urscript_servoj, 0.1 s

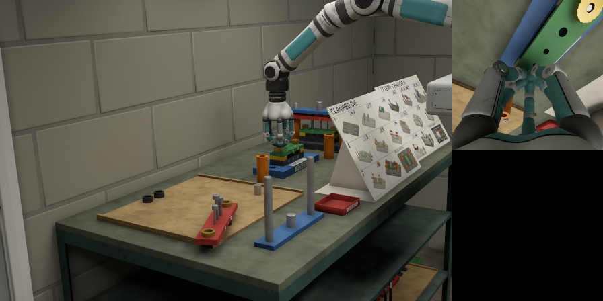R joints 5 68 61 0 52 -168, 743 -62 98, 0 -1 -100, -96 29 0, 7, tips 0 -14 143, 9 -5 142, 12 8 145, 0 7 141, -5 -3 141. Torso joints 863. Base. Camera -250 1588 544, 58 -78 -23, -81 -59 -4
servoj([0.0890, 1.1783, 1.0567, -0.0074, 0.9051, -2.9329])
rq_move(244)
set_thumb([0.000, -0.014, 0.143])
set_index([0.009, -0.005, 0.142])
set_middle([0.012, 0.008, 0.145])
set_ring([0.000, 0.007, 0.141])
set_little([-0.005, -0.003, 0.141])
set_torso([0.863])
set_base([0.000, 0.000, 0.0000])

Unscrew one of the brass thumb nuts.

servoj([0.0799, 1.1795, 1.0728, -0.0005, 0.8826, -2.9106])
rq_move(223)
set_thumb([0.000, -0.018, 0.147])
set_index([0.017, -0.005, 0.147])
set_middle([0.013, 0.016, 0.148])
set_ring([-0.008, 0.015, 0.146])
set_little([-0.018, -0.005, 0.146])
set_base([0.000, 0.000, -0.0001])
